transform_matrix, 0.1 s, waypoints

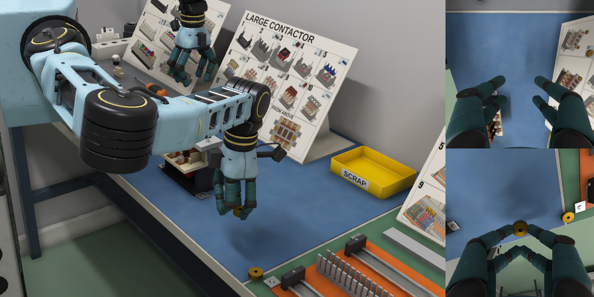R 344 -338 78, -9 0 -100, -6 -100 0, 18, tips 19 -16 129, 19 18 131, -19 5 126, -19 -5 126. L 413 131 161, 0 0 -100, 96 28 0, 45, tips 19 31 131, 19 -30 131, -19 -30 131, -19 30 131. Base. Camera 9 -1178 681, 31 83 -47, 94 -34 3
right matrix: 0.995 -0.057 -0.085 0.344 -0.057 -0.998 0.004 -0.338 -0.086 0.001 -0.996 0.078; gripper: 0.018; thumb: 0.019 -0.016 0.129; index: 0.019 0.018 0.131; middle: -0.019 0.005 0.126; ring: -0.019 -0.005 0.126
left matrix: -0.284 0.959 0.000 0.413 0.959 0.284 0.003 0.131 0.003 0.000 -1.000 0.161; gripper: 0.045; thumb: 0.019 0.031 0.131; index: 0.019 -0.030 0.131; middle: -0.019 -0.030 0.131; ring: -0.019 0.030 0.131
base: 0.000 0.000 0.000

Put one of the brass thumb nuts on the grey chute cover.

right matrix: 0.941 0.328 -0.081 0.348 0.327 -0.945 -0.027 -0.312 -0.086 -0.001 -0.996 0.092; gripper: 0.004; thumb: 0.019 0.007 0.118; index: 0.019 -0.018 0.109; middle: -0.019 -0.016 0.111; ring: -0.019 0.016 0.111
left matrix: -0.284 0.959 -0.001 0.412 0.959 0.284 0.001 0.131 0.002 0.000 -1.000 0.162; gripper: 0.044; thumb: 0.019 0.030 0.131
base: 0.001 0.000 0.000
